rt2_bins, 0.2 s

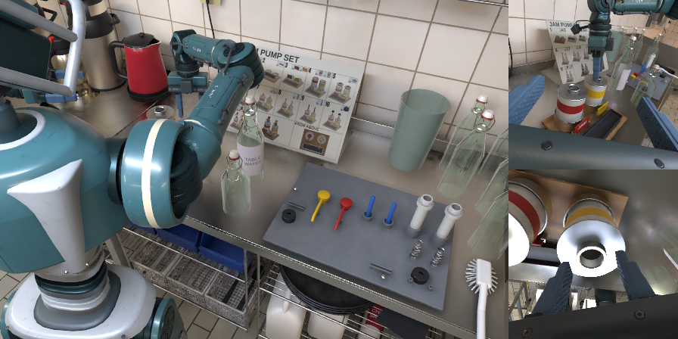R 539 -139 169, -20 0 -98, 5 -100 -1, 52. L 499 167 273, 24 -97 -10, -97 -24 -1, 110. Base. Camera -400 -401 819, 73 6 -68, 7 -100 0

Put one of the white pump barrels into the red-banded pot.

0 130 109 156 129 126 120 134 128 128 128 128 128 128 0 128 128 128
